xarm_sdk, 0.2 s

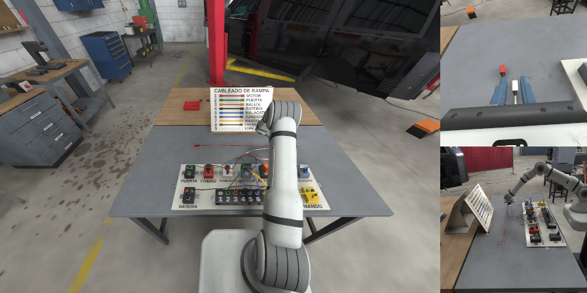R 678 -285 903, 0 -84 -54, -100 0 0, 24. Base. Head 0 46. Camera 5 150 1561, 70 0 -72, 0 -100 0
arm.set_servo_cartesian([677.8, -284.6, 903.4, 180.0, -57.1, -90.0])
arm.set_gripper_position(184)
base.move(0.0, 0.0, 0.0)
head.move(-0.1, 45.9)

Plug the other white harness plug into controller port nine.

arm.set_servo_cartesian([678.1, -288.2, 892.6, 180.0, -57.1, -90.5])
